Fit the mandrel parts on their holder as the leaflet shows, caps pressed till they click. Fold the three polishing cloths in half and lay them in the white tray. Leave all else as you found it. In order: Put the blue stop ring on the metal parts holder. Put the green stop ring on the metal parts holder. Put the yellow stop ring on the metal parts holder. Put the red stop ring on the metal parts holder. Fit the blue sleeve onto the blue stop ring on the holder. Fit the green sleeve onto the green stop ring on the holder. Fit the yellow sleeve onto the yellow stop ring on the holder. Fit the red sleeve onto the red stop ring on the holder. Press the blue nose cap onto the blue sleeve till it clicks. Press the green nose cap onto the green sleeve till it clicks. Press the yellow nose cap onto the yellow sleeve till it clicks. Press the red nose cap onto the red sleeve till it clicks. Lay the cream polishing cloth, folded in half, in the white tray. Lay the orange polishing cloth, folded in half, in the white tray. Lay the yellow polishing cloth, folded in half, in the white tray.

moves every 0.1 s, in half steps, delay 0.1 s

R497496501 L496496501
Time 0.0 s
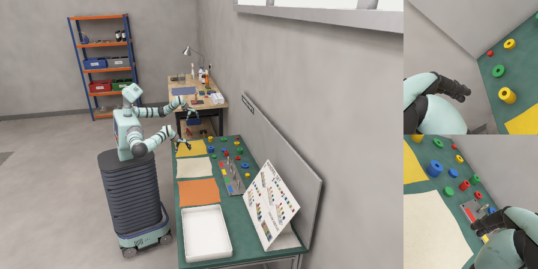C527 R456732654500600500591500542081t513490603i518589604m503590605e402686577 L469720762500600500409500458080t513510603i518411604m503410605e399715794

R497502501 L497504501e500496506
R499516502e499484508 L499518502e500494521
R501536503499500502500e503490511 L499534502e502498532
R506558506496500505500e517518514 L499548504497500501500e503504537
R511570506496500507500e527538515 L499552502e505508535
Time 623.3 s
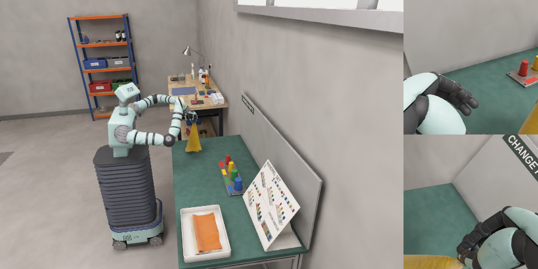C527 R471706717498600504590500543000t514539602i519544605m503545605e432711653 L462723766499573432400497498036t513485605i518437606m503436605e377697836

R487448489501484503500 L499492489489508501500
R487452489502482501500 L499490489489508501500
R487460489502482501500 L499490489489508501500
R489464490502480501500 L499492489489508501500
R490466491500478500500 L500492487489508501500
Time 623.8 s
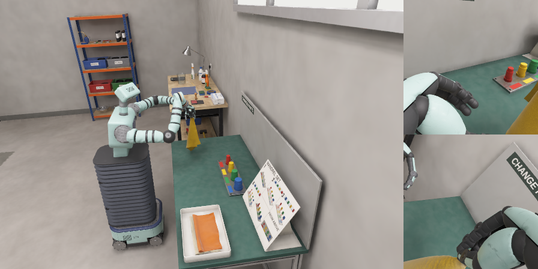C527 R468694715497600505582500557000t514539602i519544605m503545605e433704652 L462722763493566425400496506036t513485605i518437606m503436605e378700835

R490470492499478502500t500509496 L500492487489508501500
R490470492501480503500 L498494487489508501500
R490470492502480501500 L500492487489508501500
R490470492502478501500e501490511 L501492485489508503500
R488470492502478501500 L501492485487508502500
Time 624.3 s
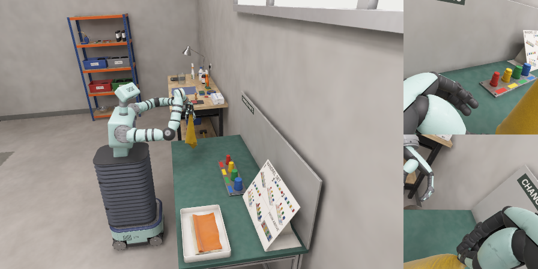C527 R466686714495600504569501572000t514539602i519544605m503545605e433699652 L462720760486558420401496515036t513485605i518437606m503436605e381705834

R490472492500480500500 L500492487487508500500
R490472492500480500500 L498492487489508501500
R488472492501478503500e498474493 L498492487489508501500e512510489
R489472490501478503500e498472493 L500492487489508501500e514512488
R490472491502480501500 L500492487489508501500
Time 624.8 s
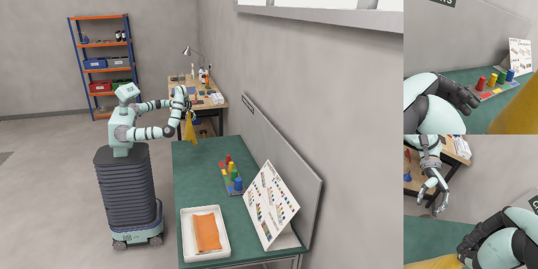C527 R464679712493600503552501585000t514539602i519544605m503545605e433693652 L463718757479548415403497523036t513485605i518437606m503436605e383709831

R490472492502480501500 L501494485489508501500
R490472492502478501500 L500492487489508501500
R490472492500478500500 L498494487489508501500
R490472492500480500500 L498492487489508501500
R490472492502480501500e496470499 L500490487489508501500
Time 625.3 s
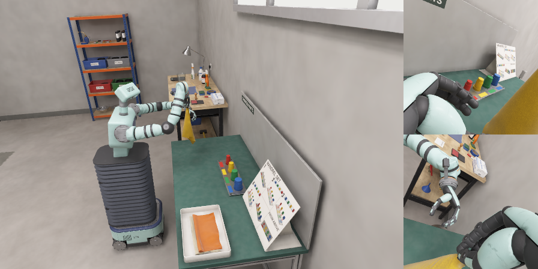C527 R462672711491600503534500594000t514539602i519544605m503545605e433686652 L463717753471539413405499531036t513485605i518437606m503436605e386714828

R490476492502482501500 L500492487491506501500e515526480
R492478493502484501500 L500494487491504501500e512528481
R494482494500488500500 L499496491494504500500e512522483
R495488496499492502500 L498496493496504501500e511518487
R495492496500496500500 Le508510490
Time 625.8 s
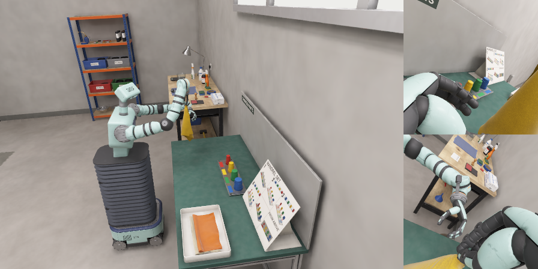C527 R460667710490600502520500598000t514539602i519545605m503545605e432680652 L463716751466532411407500536036t513485605i518437606m503436605e389720824

hold
hold
hold
hold
R498498499
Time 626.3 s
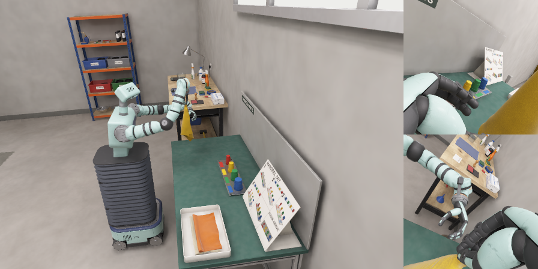C527 R460667709490600502519500598000t514539602i519545605m503545605e431679652 L463716751466531411407500536036t513485605i518437606m503436605e389721824

hold
hold
hold
hold
hold
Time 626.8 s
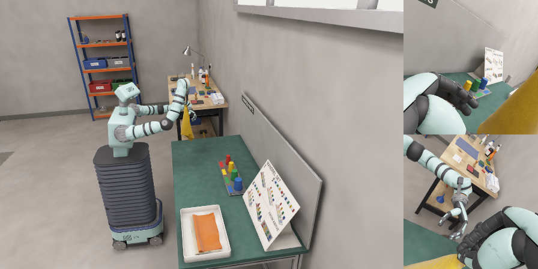C527 R460667710490600502519500598000t514539602i519544605m503545605e431679652 L463716751466531411407500536036t513485605i518437606m503436605e389721824

hold
hold
hold
hold
R495498496
